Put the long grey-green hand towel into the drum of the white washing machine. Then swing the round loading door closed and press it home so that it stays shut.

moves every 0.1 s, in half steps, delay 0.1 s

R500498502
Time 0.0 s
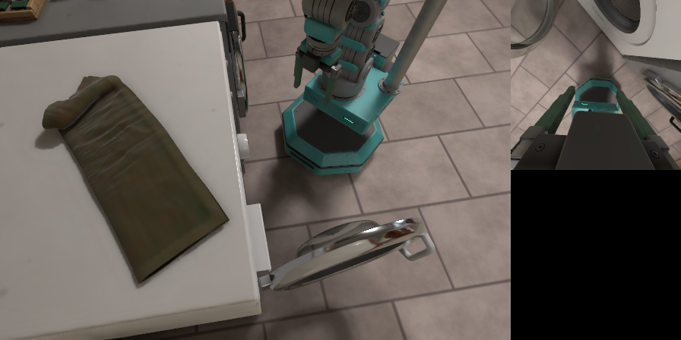C562 R530642378500600500425500566080e564558426

R500492502
R500480502e500482500
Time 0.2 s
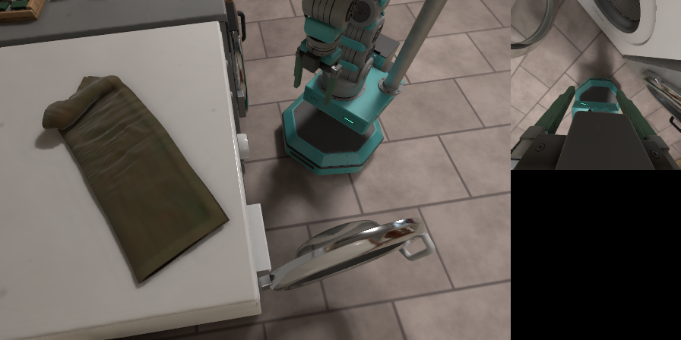C562 R530642378500600500425500566080e564558426

R498468500e500466500
R498466500e500462498
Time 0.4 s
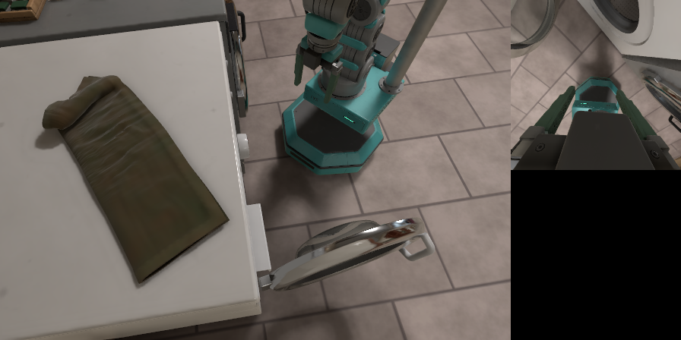C562 R530639378500600500425500566080e564556426

R500476502e500474500
hold
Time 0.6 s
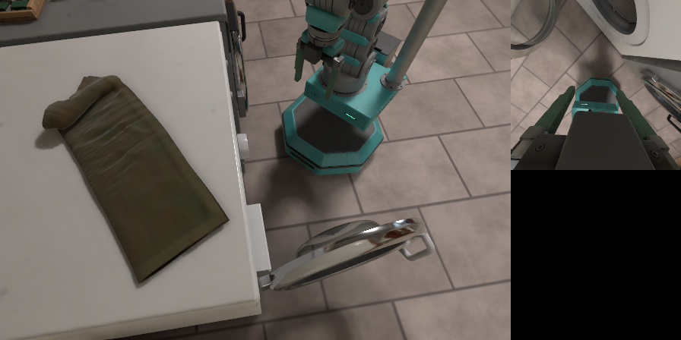C562 R530636378500600500425500566080e564552426

hold
hold
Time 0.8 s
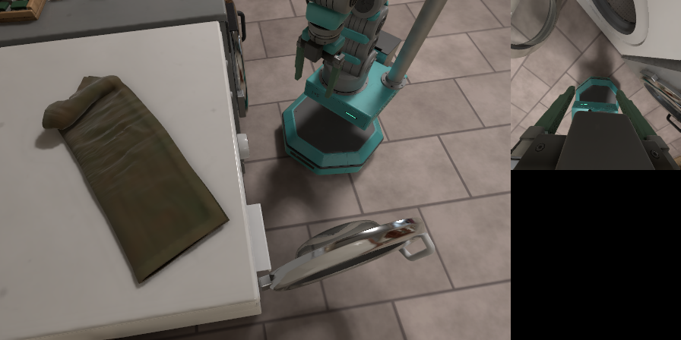C562 R530635378500600500425500566080e564551426

hold
R492490497498500502500
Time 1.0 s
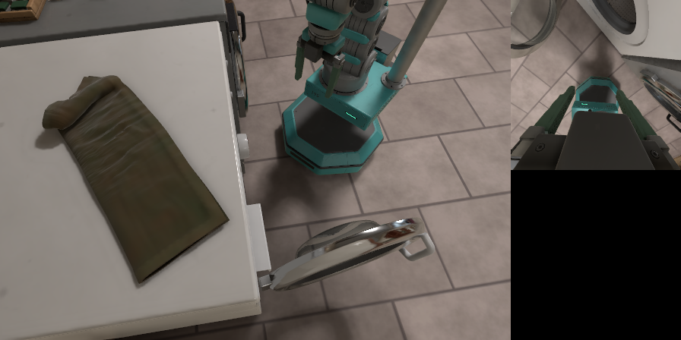C562 R530635378500600500425500566080e564551426

R485480490495500503500
R475464480493502507500
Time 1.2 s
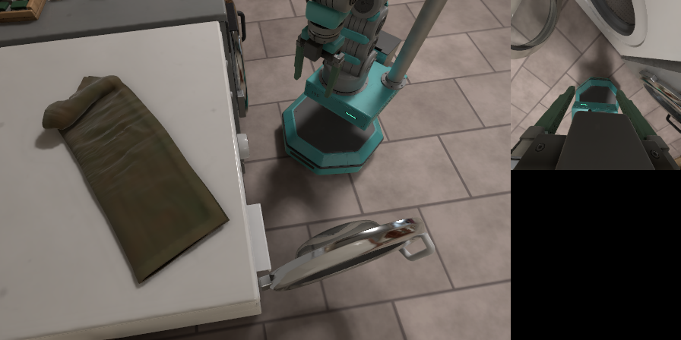C562 R529634378499600499425500566080e564551426

R461450472490502513500
R450436465488502516500
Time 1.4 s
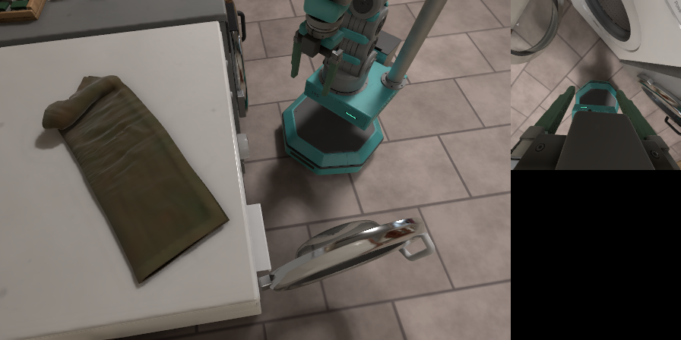C562 R526629375496600496426499567080e564550426

R441426457483504518500
R436420453483504520500
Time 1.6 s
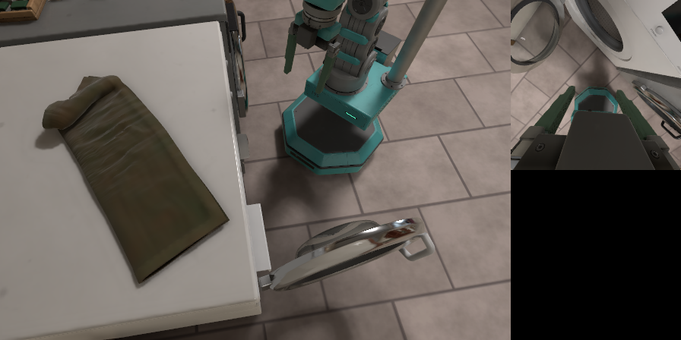C562 R520621371489599491426498568080e564548425

R434422452483502520500
R432426450483502520500
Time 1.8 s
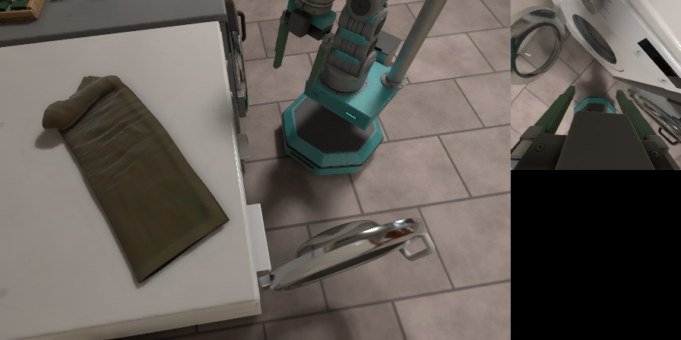C562 R513613365482597485427497569080e562547424

R428428451481504520500
R422436449481504520500
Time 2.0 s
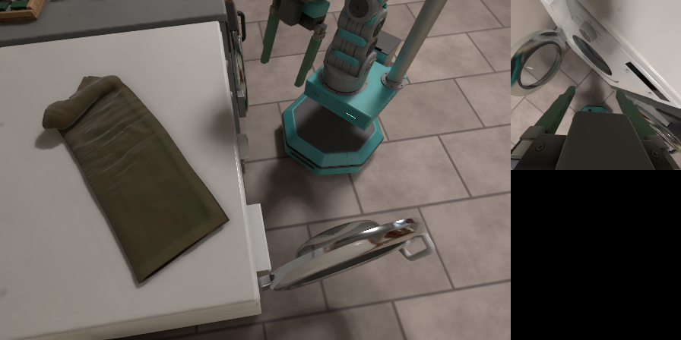C562 R506605359476595479428497570080e560546422

R417442446483504518500
R413452443483504518500
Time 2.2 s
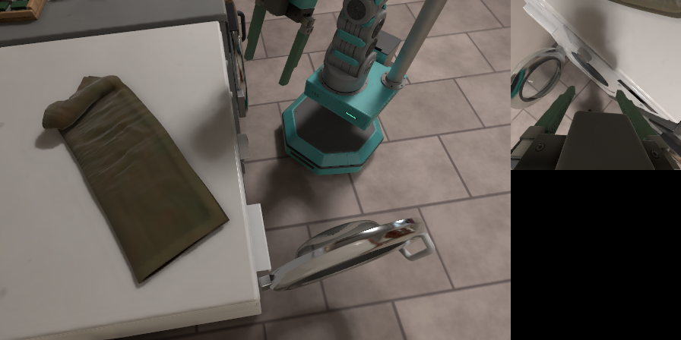C562 R498598354469592474429497571080e557546419

R409460443481504518500
R407472444481504518500
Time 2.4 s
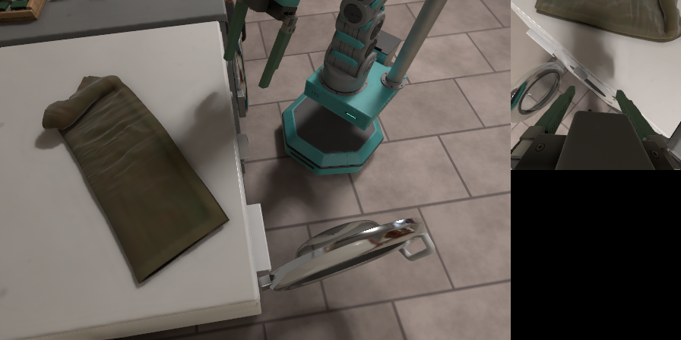C562 R488593347464588469431497572080e552546415

R405480444484504516500
R405494444486502514500
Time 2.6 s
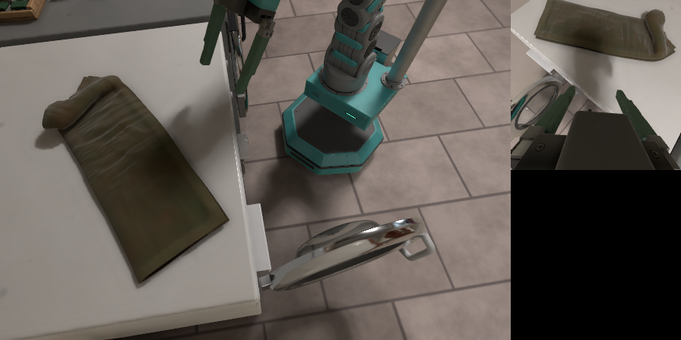C562 R478590341458584465432497573080e547548411

R403500444484502516500
R405510446484504514500
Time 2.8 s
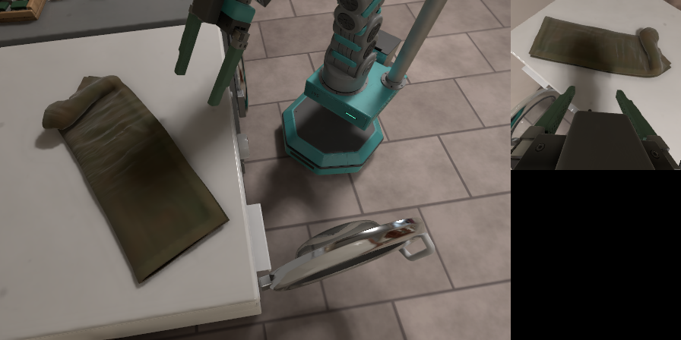C562 R468590334454580461433498574080e540551406

R404516448486504514500
R406524448488502512500
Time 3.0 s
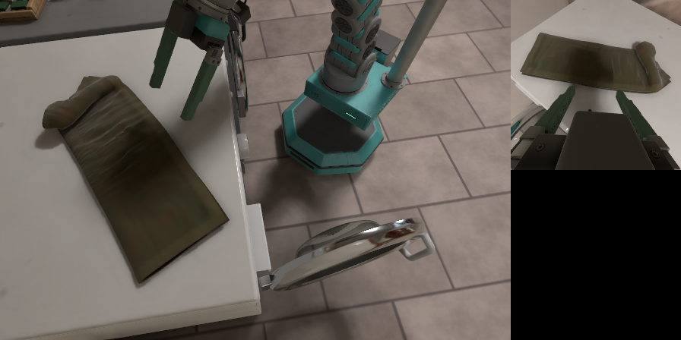C562 R458591328450576457434499575080e533554402

R410526451488502512500
R421524457488502512500
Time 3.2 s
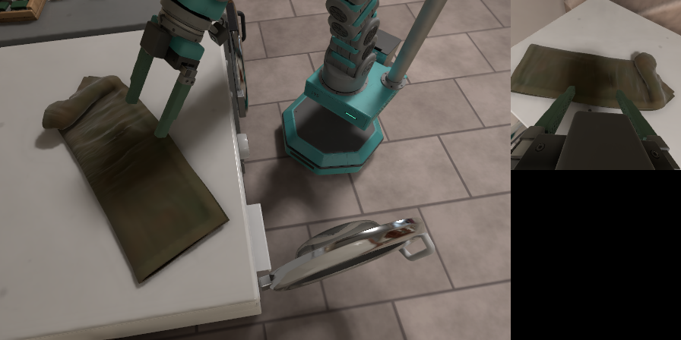C562 R448593322447572455435499576080e527559397

R436524465491502509500
R455514477493502507500
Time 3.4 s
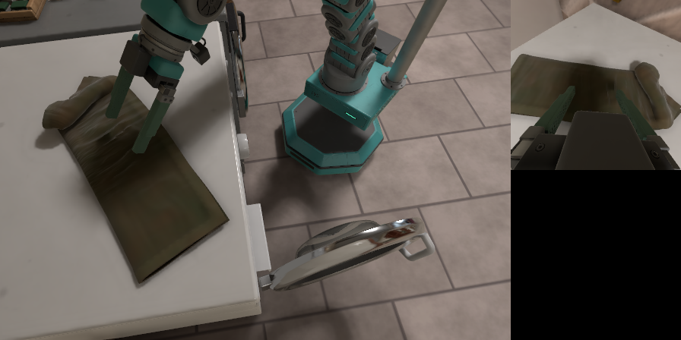C562 R440596317444568453435500576080e521563394

R471512488495500505500
R488504496
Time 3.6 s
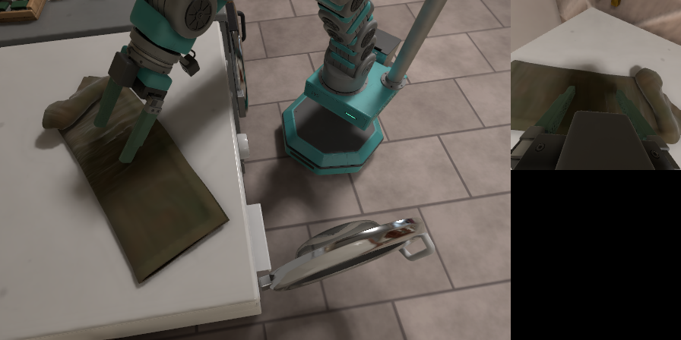C562 R435598315443567452436500577080e517566391

hold
hold
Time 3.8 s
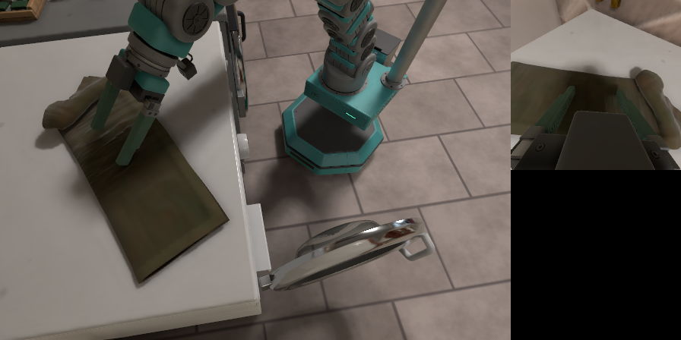C562 R435598314442566451435500576080e517567391

hold
hold
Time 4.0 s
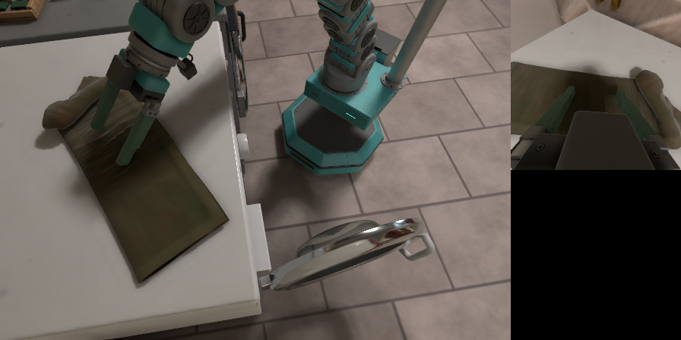C562 R435598314442565451435500576080e517567391

hold
R499498504
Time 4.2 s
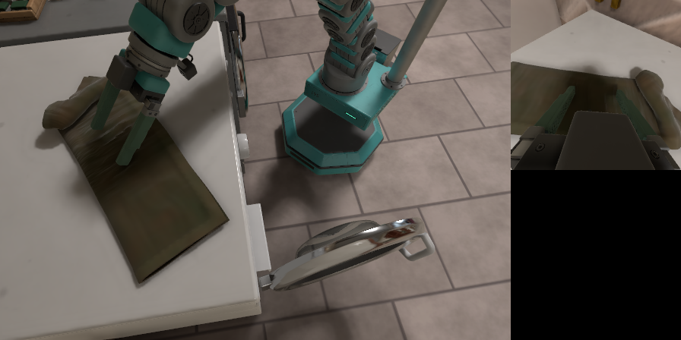C562 R435599314442565451435500576080e517567391

hold
hold
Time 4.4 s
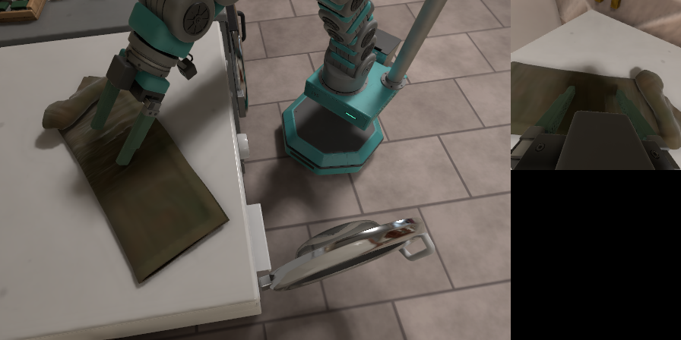C562 R435598314442565451435500576080e517567391

hold
R500500502
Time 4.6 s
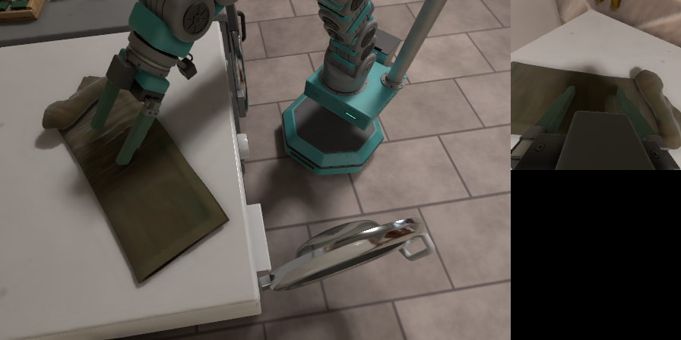C562 R435598315442565451435500576080e517567391

R500504502
R500508502
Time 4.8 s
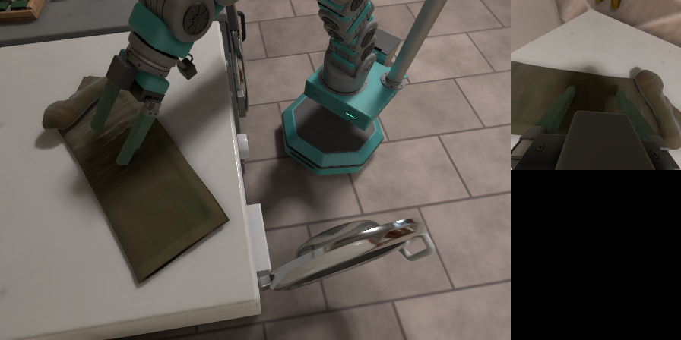C562 R434599314442565451435500576080e517567391

R500510502
R502510502
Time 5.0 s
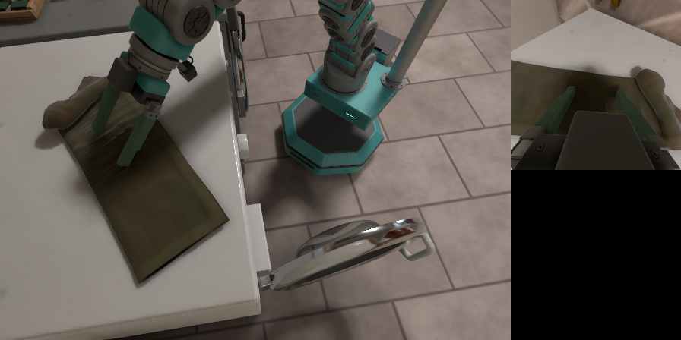C562 R434600314442565451435500576080e517567391

R502508502
R500506502
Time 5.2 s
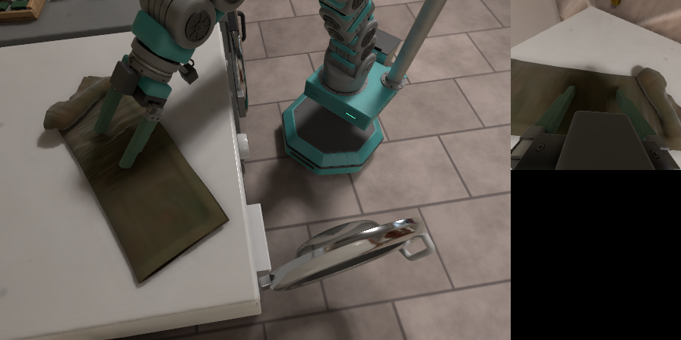C562 R435601314442566451435500576080e517567392

R500508502
R500508502
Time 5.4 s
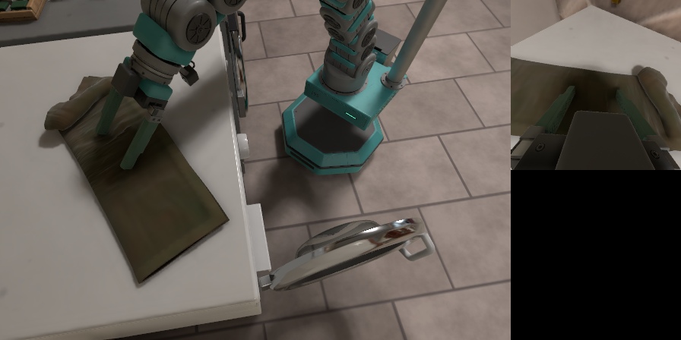C562 R435603314442565451435500576080e518567392

R500508502
R500510502
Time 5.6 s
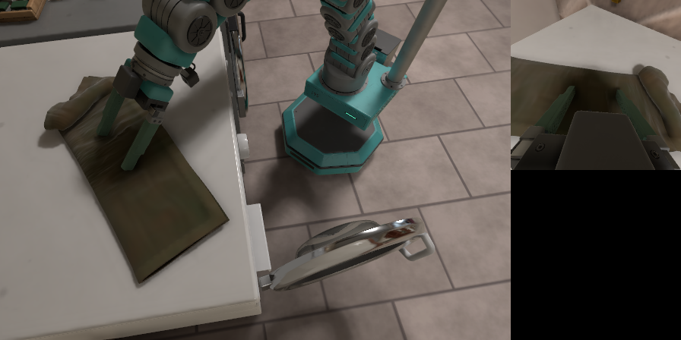C562 R435603314442565451435500576080e518567392

R500512502
R500498502500500500500
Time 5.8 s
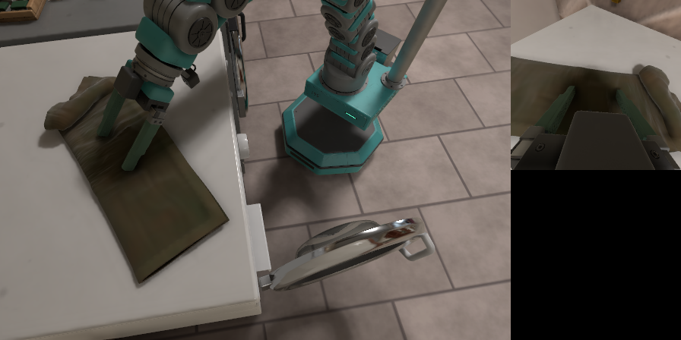C562 R435603314442565451435500576080e518567392

hold
hold
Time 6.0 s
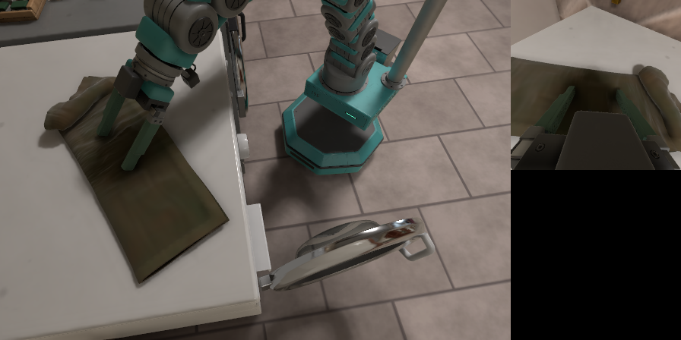C562 R435603314442565451435500576080e518567392

R500500502500500498500
hold
